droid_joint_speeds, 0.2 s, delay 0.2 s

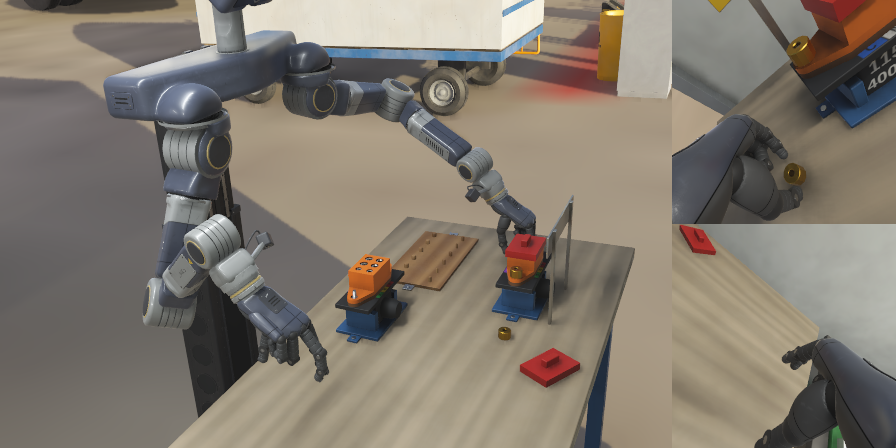R joints 94 26 -54 116 42 -95 -20, 374 -402 1007, 0 0 -100, 100 0 0, 95, tips 15 -8 124, 23 102 126, 6 102 126, -10 40 66, -21 39 59. L joints 69 74 -113 80 56 -31 31, 539 372 880, 0 0 -100, -100 0 0, 22, tips 15 -21 124, 15 -73 126, 7 -44 74, -10 -40 66, -22 -39 59. Torso joints 666. Base. Camera 930 -1193 1668, -46 80 -40, 88 47 -7

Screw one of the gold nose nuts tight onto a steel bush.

[0.00, 0.00, 0.00, 0.00, 0.00, 0.00, 0.00, 0.01, 0.000, 0.000, 0.000, 0.000, 0.000, 0.000, 0.000, 0.000, 0.000, 0.000, 0.000, 0.000, 0.000, 0.000, 0.000, 0.00, -0.01, 0.00, -0.01, -0.01, 0.00, 0.00, 0.77, 0.000, 0.000, 0.000, 0.000, 0.000, 0.000, 0.000, 0.000, 0.000, 0.000, 0.000, 0.000, 0.000, 0.000, 0.000, 0.000, 0.000, 0.000, 0.00]
